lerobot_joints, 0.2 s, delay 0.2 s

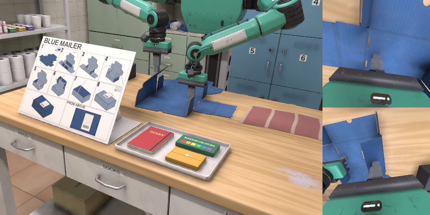R joints 90 28 -103 97 -91 76 68, 580 -87 128, -1 1 -100, 2 -100 -1, 0. L joints 85 22 -114 91 85 -65 -109, 578 75 15, 0 0 -100, 1 -100 0, 0. Torso joints 663. Base. Camera 1708 419 468, -85 -36 -39, -41 91 4
{"right_j1.pos": 90.3, "right_j2.pos": 28.0, "right_j3.pos": -103.1, "right_j4.pos": 97.1, "right_j5.pos": -90.7, "right_j6.pos": 76.5, "right_j7.pos": 67.9, "right_grip.pos": 0, "left_j1.pos": 85.3, "left_j2.pos": 22.0, "left_j3.pos": -113.6, "left_j4.pos": 90.5, "left_j5.pos": 85.1, "left_j6.pos": -64.6, "left_j7.pos": -108.7, "left_grip.pos": 0, "t1.pos": 663.2, "forward.pos": 0.0, "left.pos": 0.0, "turn_left.pos": 0.0}

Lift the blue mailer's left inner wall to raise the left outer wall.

{"right_j1.pos": 92.4, "right_j2.pos": 32.6, "right_j3.pos": -102.5, "right_j4.pos": 99.5, "right_j5.pos": -89.7, "right_j6.pos": 78.8, "right_j7.pos": 65.5, "right_grip.pos": 0, "left_j1.pos": 84.8, "left_j2.pos": 22.0, "left_j3.pos": -113.9, "left_j4.pos": 90.1, "left_j5.pos": 84.7, "left_j6.pos": -64.2, "left_j7.pos": -108.9, "left_grip.pos": 0, "t1.pos": 662.6, "forward.pos": 0.0, "left.pos": 0.0, "turn_left.pos": 0.0}
